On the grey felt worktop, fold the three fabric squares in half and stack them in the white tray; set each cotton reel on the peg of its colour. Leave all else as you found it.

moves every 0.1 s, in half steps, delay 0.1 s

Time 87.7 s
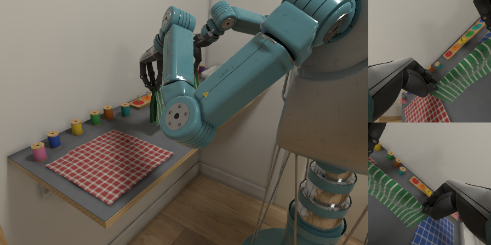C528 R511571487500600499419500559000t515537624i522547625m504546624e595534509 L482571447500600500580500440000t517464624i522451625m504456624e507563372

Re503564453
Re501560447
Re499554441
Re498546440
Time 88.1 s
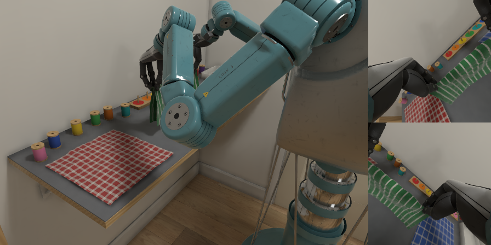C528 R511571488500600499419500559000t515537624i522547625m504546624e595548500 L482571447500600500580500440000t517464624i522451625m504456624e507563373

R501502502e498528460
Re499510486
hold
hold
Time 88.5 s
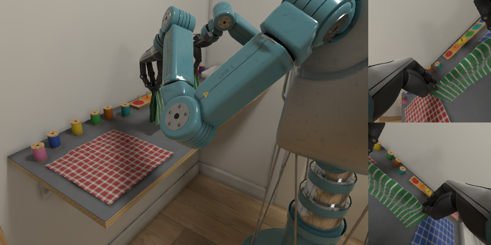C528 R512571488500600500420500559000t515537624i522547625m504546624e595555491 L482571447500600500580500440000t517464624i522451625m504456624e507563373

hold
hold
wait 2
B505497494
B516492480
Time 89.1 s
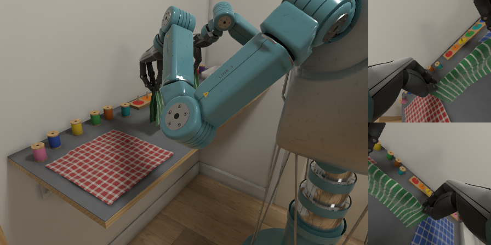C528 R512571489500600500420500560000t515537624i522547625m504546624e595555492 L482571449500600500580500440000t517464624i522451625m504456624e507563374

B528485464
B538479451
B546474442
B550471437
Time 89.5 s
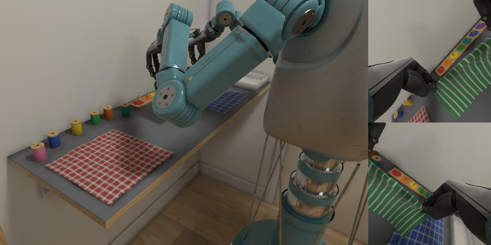C528 R520571521500600500429500571000t515538624i522547624m504546624e603555512 L485571485500600500570500429000t516463624i522451625m504456624e499563408

L501500501 B550471435
R501500501 B547472438
B541476446
B532481458
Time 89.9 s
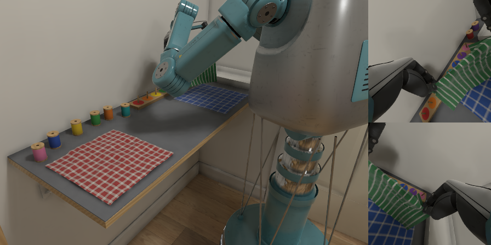C528 R537571558500600499442500582000t515538624i522546624m504546624e615555532 L496571529500600500557500418000t516462624i522451625m504456624e496563444

B522488472
B510495487
hold
Ri496477487m501489494 Lt504465482
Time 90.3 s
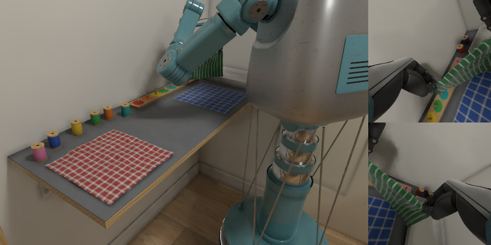C528 R546571572500600499449500586000t514538624i522546624m504546624e624555543 L503571547500600499551499414000t516462624i522451625m504456624e497563467

hold
hold
hold
hold
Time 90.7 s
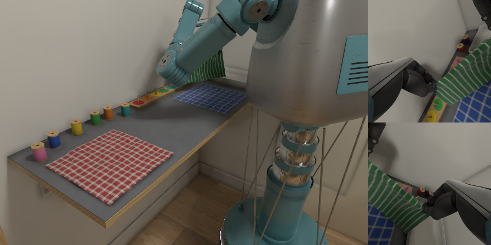C528 R545571571500600500448500586000t514537624i521545624m505546625e624555542 L502571545500600500551500414000t516462624i522451625m504456624e497563466

hold
R500500500
hold
hold
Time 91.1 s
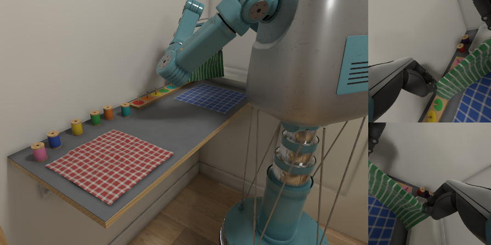C528 R545571571500600500448500586000t514537624i521545624m505546625e624555542 L502571545500600500551500414000t516462624i522451625m504456624e497563466

hold
hold
hold
hold
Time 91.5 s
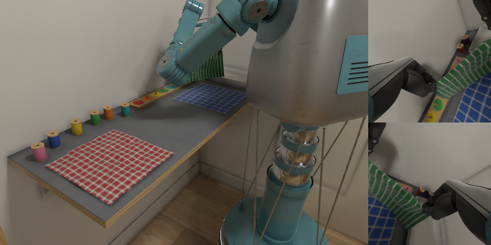C528 R545571571500600500448500586000t514537624i521545624m505546625e623555543 L502571545500600500551500414000t516462624i522451625m504456624e497563466

hold
hold
hold
hold
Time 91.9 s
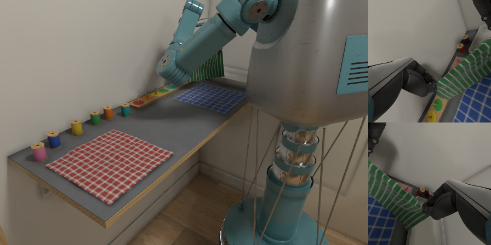C528 R545571571500600500448500586000t514537624i521545624m505546625e623555543 L502571545500600500551500414000t516462624i522451625m504456624e497563466

hold
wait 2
R507498500502504501500 L504498505502502501500
R517496499502506501500e513500510 L509496508502506501500
R523494497504508500500e518500516 L513494513503510502500
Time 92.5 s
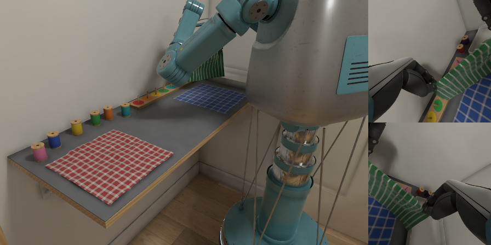C528 R547571571499600501451499587000t514537624i521545624m505546625e625555543 L503571546500600501550501413000t516462624i522451625m504456624e498563467

R524492498504510500500e520500514 L516494517503512502500
R527494498503512502500e523498516 L517494518503514502500
R532492498503514502500e527494521 L518492520503516502500
R535492496504514500500e526492523 L523492523503516502500
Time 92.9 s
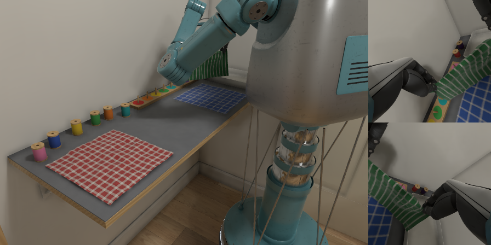C528 R552569571498600504457496590000t514537624i521545624m505546625e628555546 L507569550498600503542504409000t516462624i522451625m504456624e498563469

R537492497504516500500e527492521 L526492527506518501500
R540494499506518501500e524498514 L526492530506520501500
R540492499506518501500 L530492532506522501500
R542494500506520501500 L532494536508522502500
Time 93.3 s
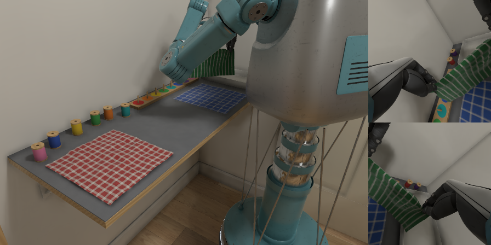C528 R560568570498600508469491595000t515537624i521545624m505546625e634554550 L512568556498600507528507404000t516462624i522451625m504456624e499563473

R539494500506520501500e521496512 L532494540508522502500
R533494499506516501500e534430563 L530496539506522501500
R536496503505516499500e540398578 L531498537507522500500
R500502504499502502500 L496502500498498499500
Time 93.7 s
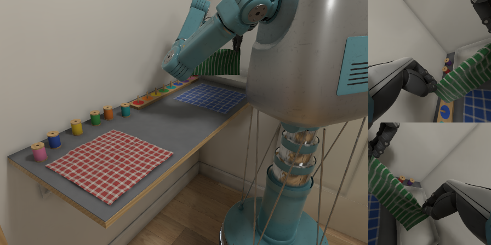C528 R566566569497599513479487597000t515537624i521545624m505545625e638552553 L520566565498599513510513401000t515462624i522452625m504456624e501562479

R499510497497500501500
R500504500
hold
L502500501
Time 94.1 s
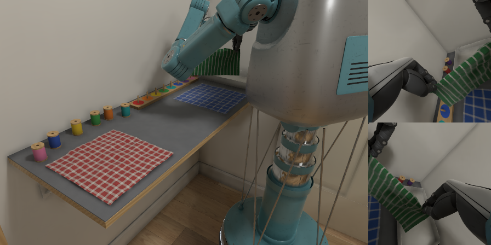C528 R566567569497599511479488597000t515537624i521545624m505545625e638553553 L518567563498599511515511402000t515462624i522452625m504456624e501562478

hold
hold
hold
hold
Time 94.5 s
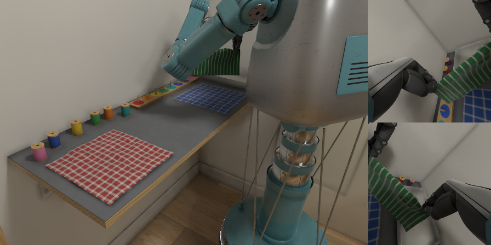C528 R566567569497599511479488597000t515537624i521545624m505545625e638553553 L518567563498599511515511402000t515462624i522452625m504456624e501562478

hold
hold
hold
hold
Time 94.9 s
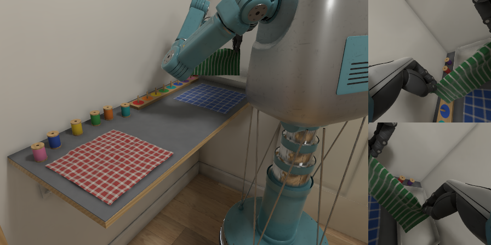C528 R566567569497599511479488597000t515537624i521545624m505545625e638553553 L518567563498599511515511402000t515462624i522452625m504456624e501562478

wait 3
L502502501
R501502503
Re508490495 L501502503e505492491
Re511482490 Le508482484
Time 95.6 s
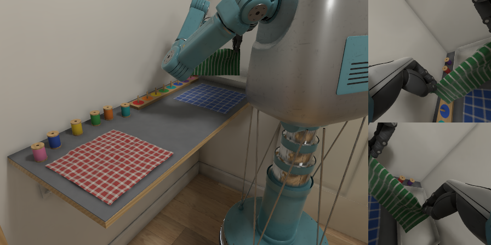C528 R566568569497599511479488597000t515537624i521545624m505545625e639552553 L518567563498599511515511402000t515462624i522452625m504456624e501562477

Re512476488 Le508478479
Re513478487 L501504498e508476479
R498502499e512474484 Le509474477
Re512474484 Le511472478
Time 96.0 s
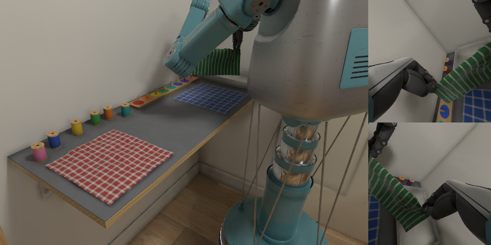C528 R566567569497599511479488597000t515537624i521545624m505545625e641547550 L518567563498599511515511402000t515462624i522452625m504456624e503556473

Re511474486 L500500500502500501500e509474482
R500500500e509478489 L500500500e508476484
Re506482490 L500498500e506480490
R500498500 Le504486493
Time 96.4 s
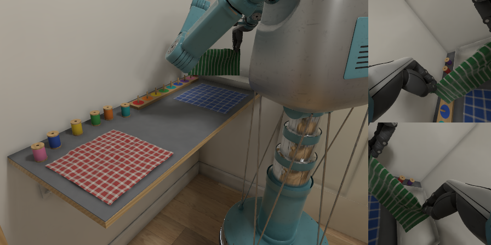C528 R566568569497599511479488597000t515537624i521545624m505545625e643542548 L518567563498599512515512402000t515462624i522452625m504456624e504552470

hold
hold
hold
hold
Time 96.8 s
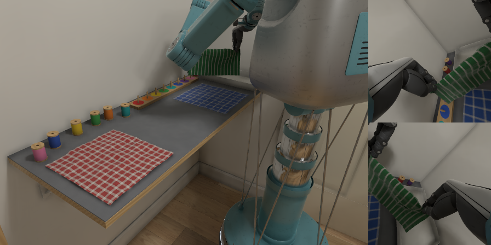C528 R566568569497599511479488597000t515537624i521545624m505545625e644541547 L518567563498599511515512402000t515462624i522452625m504456624e505550469

hold
hold
Re495518481
R498500499e489540456
Re484550441
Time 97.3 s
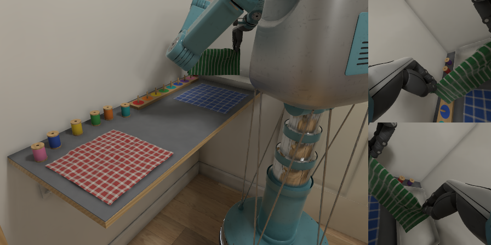C528 R566567569497599511479488597000t515537624i521545624m505545625e643545542 L518567563498599512515512402000t515462624i522452625m504456624e505550469

R500500500e479548434
Re477544430
Re473538428
Re473528432
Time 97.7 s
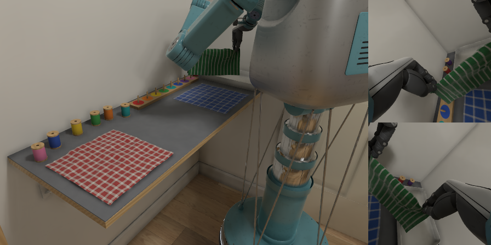C528 R566567569497599511479489597000t515537624i521545624m505545625e639553531 L518567563498599512515512402000t515462624i522452625m504456624e505550469

hold
hold
Re498502496
hold
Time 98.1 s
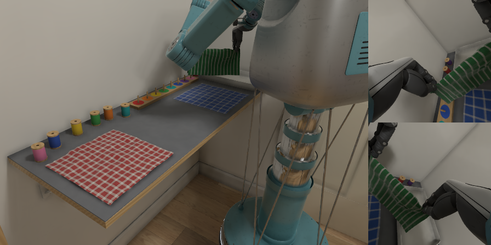C528 R566567569497599511479489597000t515537624i521545624m505545625e636556523 L518567563498599512515512402000t515462624i522452625m504456624e505550469

hold
hold
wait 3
R507498500500502500500 L504500505500502500500
R513498501503506499500e510500511 L510502511503506499500
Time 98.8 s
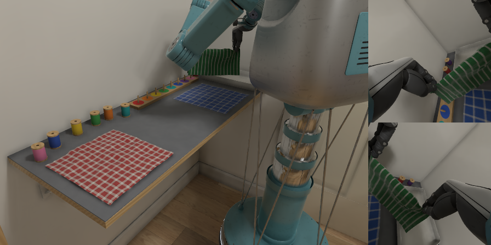C528 R566567569497599511479488597000t515537624i521545624m505545625e635556522 L518567563498599512515512402000t515462624i522452625m504456624e505550469

R518500501504508498500e514498515 L516502517503510499500
R521500501504510498500e515498514 L520502521503512499500
R525500501503510499500e516500512 L522500525504514498500
R528500503504512498500e517502510 L526502527505516499500
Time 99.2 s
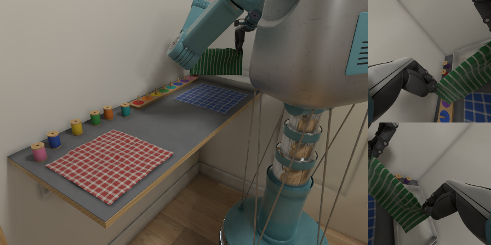C528 R570567569499599514484486598000t515537624i521545624m505545625e638556525 L521567567499599513509513401000t515462624i522452625m504456624e506550471

R527502505505514496500e515502507 L528502531505518499500
R531502507505514496500 L529502536505518499500
R534504506507514497500 L534502541508520498500
R534504509507516497500 L535502542508522498500
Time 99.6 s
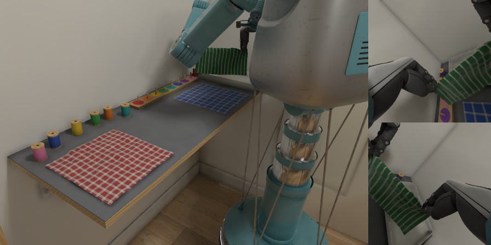C528 R577567571503598517495483598000t515537624i521545624m505545625e642557526 L528567575502598518495518402000t515462624i522452625m504456624e508549477

R533504511507518497500 L538504546507522497500
R530504511507516497500 L535504547505520499500
R519504507504510498500 L522502530504512500500
R508502502 L506500509503504499500
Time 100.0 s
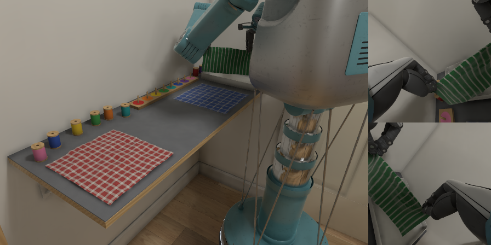C528 R584568573507597522506478597000t515537624i521545624m505545625e644558525 L536568584506598521480522405000t515462624i522452625m504456624e511547484

hold
hold
hold
hold
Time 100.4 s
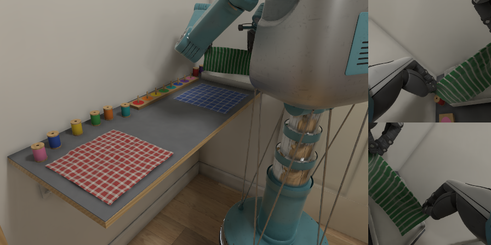C528 R584568573507597522507478597000t515537624i521545624m505545625e644558525 L536568585507597522480523405000t515462624i522452625m504456624e511547484

R515502507503506499500 L517502522503510499500
R527504514505514496500 L533506546505520499500
R533508520507518497500 L541508555507522500500
R531508519507516497500 L540506554507522500500
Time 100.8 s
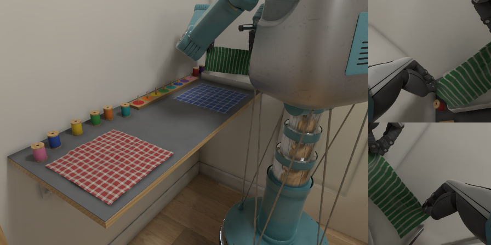C528 R588569575510597523513475596000t515537624i521545624m505545624e646558526 L541569591510597523471525408000t515462624i522452625m504456624e515545491

R529508518507514497500 L539506552508520498500
R527506521507514497500 L537506551508520498500
R525508520505514496500 L534506548505518499500
R523508521504514498500 L530504546505516499500
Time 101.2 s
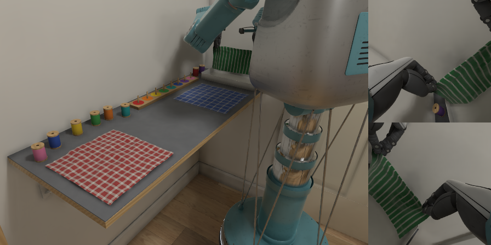C528 R593570579514595526521471593000t515537624i521546624m505545624e647559526 L549571601514595526460530413000t515462624i522452625m504456624e520541498

R519506519504512498500 L526506542505516499500
R517504515504510498500 L522504537505514499500
R515504514504508498500e506496509 L519502530504510500500
R512504512503506499500 L515502525504508500500
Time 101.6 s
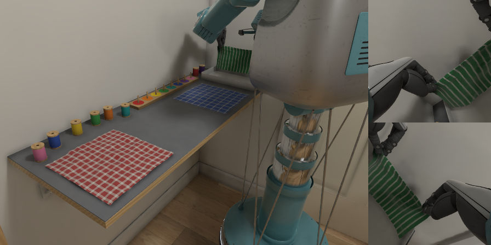C528 R598572583518594528530468590000t515537624i521546624m505544624e648558527 L556572610519594528450533420000t515462624i522452625m504456624e529533509

R509504505 L507502516
hold
hold
R501500498
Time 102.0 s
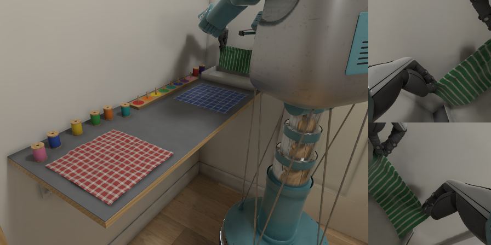C528 R599572585519594529531467589000t515537624i521546624m505544624e648558527 L558573613519594528447534422000t515462624i522452625m504456624e531531511

hold
hold
hold
hold
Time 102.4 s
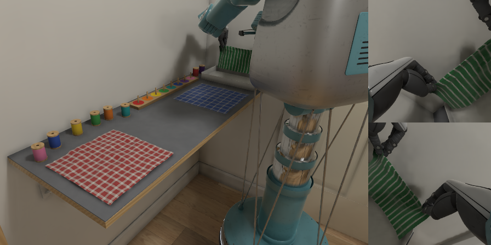C528 R599572585519594529531467589000t515537624i521546624m505544624e648558527 L558572613519594528447534422000t515462624i522452625m504456624e531531511

hold
hold
hold
hold
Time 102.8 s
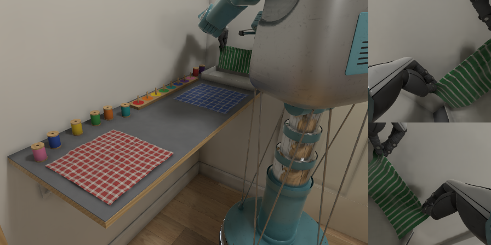C528 R599572585519594529531467589000t515537624i521546624m505544624e648558527 L558573613519594528447534422000t515462624i522452625m504456624e531531511

hold
R506510506 L504508509
R511520513 L509518517
R514524515 L510520518
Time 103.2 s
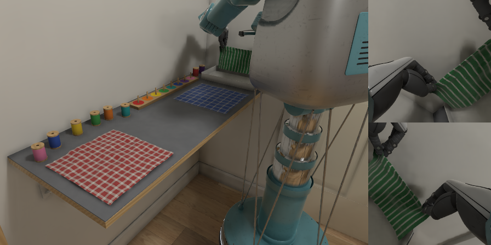C528 R599573586519594529531467589000t515537624i521546624m505544624e649558527 L558574614519594528448534422000t515462624i522452625m504456624e533530512

R512522512 L506518518
R508520510 L505516510e543428540
R506522506 L502510504e531446526
R505520503 Le513480510
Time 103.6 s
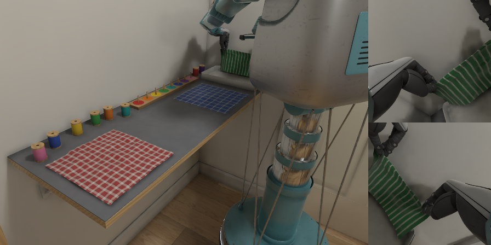C528 R602578589519594528531467589000t515537624i521546624m505544624e651558527 L561578617520594528448534422000t515462624i522452625m504456624e542517519

R503512499
L497498501
R501502498
hold
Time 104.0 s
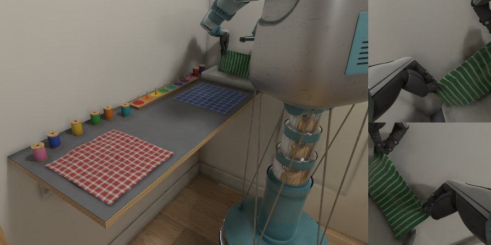C528 R602580589519594529531467589000t515537624i521546624m505544624e652559527 L561578617519594528448534422000t515462624i522452625m504456624e543517520

hold
hold
hold
hold
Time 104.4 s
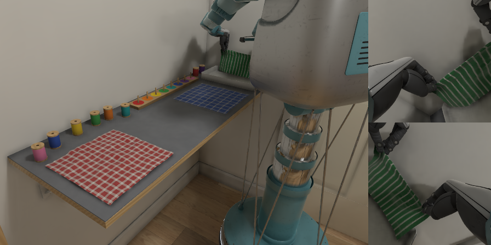C528 R602580589519594528531467589000t515537624i521546624m505544624e652559527 L561578617519594528448534422000t515462624i522452625m504456624e543516520

hold
hold
hold
R499500497499500497500 L493502503498492499500e474542482
R500500496 L493508503496484495500e463558473
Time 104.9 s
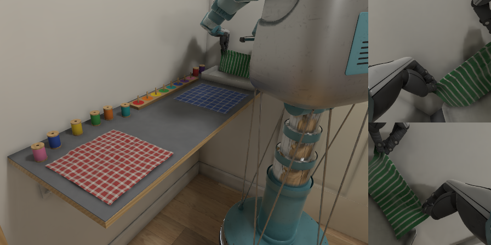C528 R602580589519594528531467589000t515537624i521546624m505544624e652559527 L561578617519594528448534422000t515462624i522452625m504456624e543516520

R500504496 L493510500497480493500e470544477
R500508496 L497508501497482493500e477526484
R500510493 L496508495498488496500e479520485
R496512488 L492510490498494499500e474520484
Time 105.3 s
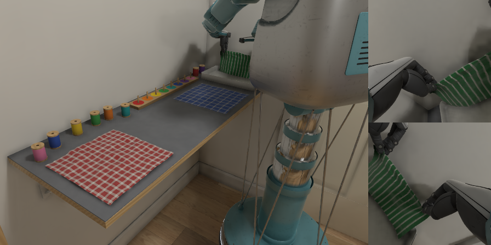C528 R601581588520594528531466589000t515537624i521546624m505544624e651559526 L560581616519594528461533414000t515462624i522452625m504456624e536527514

R488512481 L484510483500496500500e463520480
R485512475 L479514476
R483514471 L477514472500502500500
R482518468 L475514468502504501500
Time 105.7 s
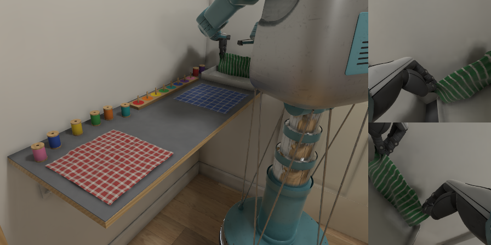C528 R599583585520594529531466589000t515537624i521546624m505544624e650560525 L558583613519594528462533414000t515461623i522451625m504456624e530530511

R480520464 L473518467502504501500
R478524463 L471522466502504501500
R478528463 L471524466502506501500
R478530463e487504483 L471528466501508503500
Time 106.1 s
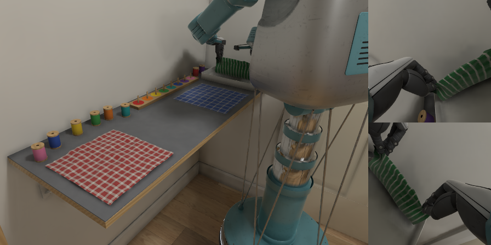C528 R594587578520594529531466589000t515537624i521546624m505544624e646561520 L553587606519594528459534415000t515461623i522452625m504456624e523536504

R477532460e488500493 L473528467501508503500i495525486
R478532463e489498498 L473530467503508502500
R480534464e488496500 L473532467503508502500
R481534465e487496502 L474530470501506503500
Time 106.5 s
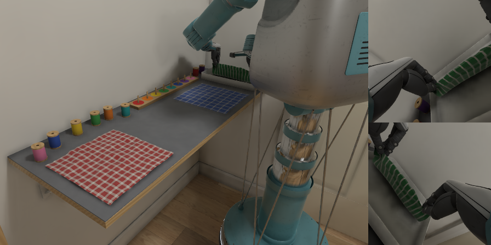C528 R589594570520594529531466589000t515537624i521546624m505544624e643561518 L548594598519594528453534419000t515461623i522452625m504456624e518540498

R483530471e488494504 L476528474501504503500
R487528476e490494505 L480526479502504501500
R491524480e492496505 L484520483
R495518485e495498504 L488514488
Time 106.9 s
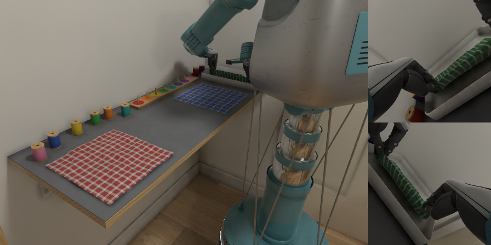C528 R585600565520594529531466589000t515537624i521546624m505544624e640560519 L544600592520594528450534421000t515461623i522452625m504455624e516544493

L491506495
hold
hold
R500504493497500501500t504534483i496478487 L494500499499500502500t505467483m501510494
R497506489495500501500t502522491i499493496m499502498e499498506 L491502495496500502500t503481491i497511494m500498498
